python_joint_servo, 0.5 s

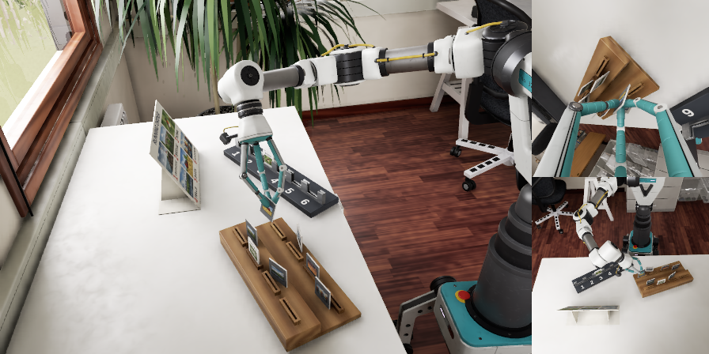R joints 84 30 -69 66 -74 85 -5, 653 3 101, -16 57 -81, -81 -54 -22, 0, tips 0 -7 199, 4 3 199, -4 4 199. Torso joints 214. Camera 647 819 744, 1 -82 -57, -100 2 -5
arm.servo_j([1.467, 0.522, -1.196, 1.154, -1.292, 1.482, -0.086])
arm.gripper.move(0.000)
arm.move_thumb(0.000, -0.007, 0.199)
arm.move_index(0.004, 0.003, 0.199)
arm.move_middle(-0.004, 0.004, 0.199)
torso.move(0.214)

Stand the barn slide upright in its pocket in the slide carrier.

arm.servo_j([1.465, 0.639, -1.164, 1.383, -1.396, 1.404, -0.360])
arm.gripper.move(0.007)
arm.move_thumb(0.000, 0.006, 0.194)
arm.move_index(-0.010, -0.009, 0.192)
arm.move_middle(0.008, -0.007, 0.192)
